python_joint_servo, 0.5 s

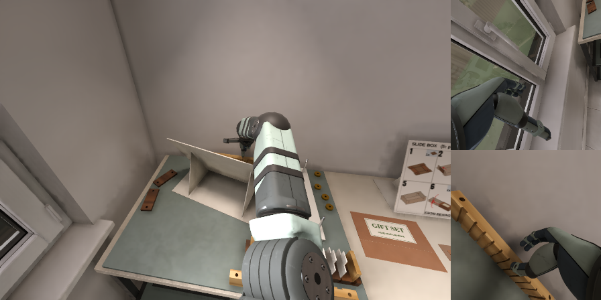R joints 130 61 -17 58 21 -11 -8, 379 -762 109, 0 1 -100, 33 -94 -1, 34, tips 13 16 104, 20 63 106, 6 63 105, -9 34 55. L joints 162 -10 -64 124 -63 -23 -30, 390 342 351, -1 0 -100, -97 25 1, 81, tips 13 10 103, 18 -89 104, 3 -89 105, -11 -90 102. Torso joints 747. Base. Head -61 38. Camera 95 -77 694, 39 -69 -61, -87 -49 0
right.servo_j([2.276, 1.065, -0.295, 1.017, 0.370, -0.195, -0.135])
right.gripper.move(0.034)
right.move_thumb(0.013, 0.016, 0.104)
right.move_index(0.020, 0.063, 0.106)
right.move_middle(0.006, 0.063, 0.105)
right.move_ring(-0.009, 0.034, 0.055)
left.servo_j([2.830, -0.182, -1.112, 2.159, -1.106, -0.396, -0.517])
left.gripper.move(0.081)
left.move_thumb(0.013, 0.010, 0.103)
left.move_index(0.018, -0.089, 0.104)
left.move_middle(0.003, -0.089, 0.105)
left.move_ring(-0.011, -0.090, 0.102)
torso.move(0.747)
base.move(0.000, 0.000, 0.000)
head.move(-1.057, 0.658)

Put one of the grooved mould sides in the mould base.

right.servo_j([2.176, 1.062, -0.234, 0.976, 0.372, -0.194, -0.088])
